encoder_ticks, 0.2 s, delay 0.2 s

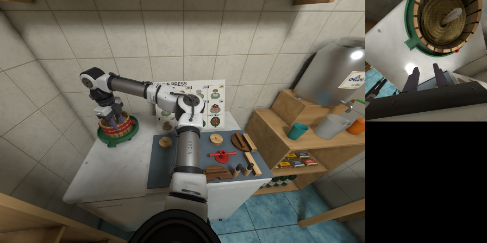R joints 19 102 -81 88 101 -101 3, 732 235 153, 1 -4 -100, 93 -37 3, 36. Torso joints 598. Base. Head -8 41. Camera 254 -12 548, 75 -11 -65, -14 -99 0
2263,3212,1128,3050,3194,896,2080,36,598,0,0,2048,1957,2513

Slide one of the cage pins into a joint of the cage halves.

2470,3273,1119,3265,3269,927,2466,36,599,0,0,2048,1956,2513
